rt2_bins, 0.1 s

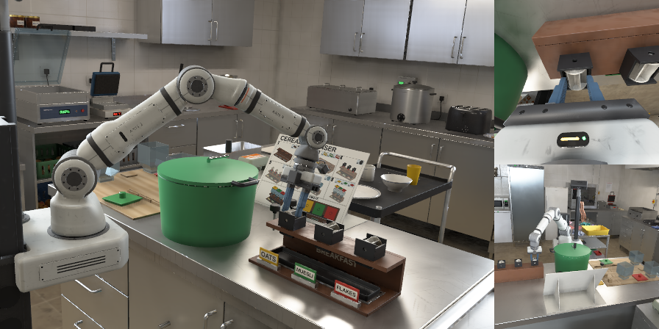R 576 -308 159, -32 -5 -95, 14 -99 1, 38. Base. Camera -387 -1312 641, 60 76 -25, 79 -61 5

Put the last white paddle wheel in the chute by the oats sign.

0 128 128 128 128 128 130 132 128 128 128
